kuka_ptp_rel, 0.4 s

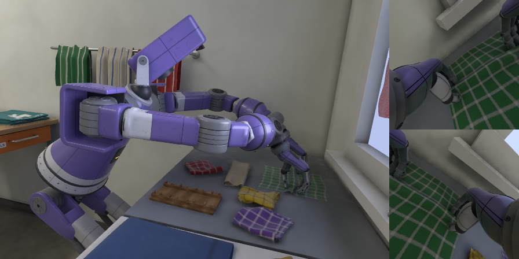R joints 123 -2 -92 59 -128 75 -105, 673 86 795, 0 0 -100, 99 -13 0, 23, tips 15 25 124, 21 63 126, 4 63 125, -13 63 122. L joints 134 46 -110 74 82 -43 28, 697 267 795, 0 0 -100, -99 13 0, 25, tips 14 -25 124, 21 -66 125, 4 -64 125, -12 -63 122. Torso joints 260. Base. Camera 503 -798 1157, -22 95 -21, 97 23 6

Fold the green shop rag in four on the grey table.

R: PTP_REL {A1 -0.06, A2 -0.04, A3 -0.03, A4 -0.07, A5 -0.04, A6 -0.06, A7 0.01}
R: GRIP(8.0)
R: SET_thumb({thumb_x 0.0, thumb_y 5.3, thumb_z 0.1})
R: SET_index({index_x 0.0, index_y -7.1, index_z 0.1})
R: SET_middle({middle_x 0.0, middle_y -6.4, middle_z 0.1})
R: SET_ring({ring_x 0.0, ring_y -6.8, ring_z 0.1})
L: PTP_REL {A1 -0.05, A2 -0.03, A3 0.00, A4 -0.02, A5 -0.03, A6 0.03, A7 0.03}
L: GRIP(12.3)
L: SET_thumb({thumb_x 0.9, thumb_y -4.5, thumb_z 0.1})
L: SET_index({index_x 0.0, index_y 4.9, index_z 0.0})
L: SET_middle({middle_x 0.0, middle_y 4.9, middle_z 0.0})
L: SET_ring({ring_x 0.0, ring_y 7.3, ring_z 0.1})
